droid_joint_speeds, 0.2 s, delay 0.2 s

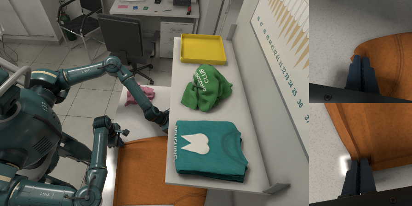R joints 80 6 -90 104 -115 92 -87, 385 64 927, 25 2 -97, 8 -100 0, 3. L joints 98 24 -123 76 -127 45 -97, 686 176 928, 71 7 -70, 8 -100 -2, 3. Torso joints 404. Base. Camera 583 -357 1813, -4 62 -78, 100 6 0

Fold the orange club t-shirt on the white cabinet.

[-0.04, 0.18, 0.09, 0.15, -0.02, -0.15, 0.00, 0.99, 0.14, -0.05, -0.09, 0.11, -0.12, 0.01, 0.14, 1.00, 0.009, 0.000, 0.000, 0.00]
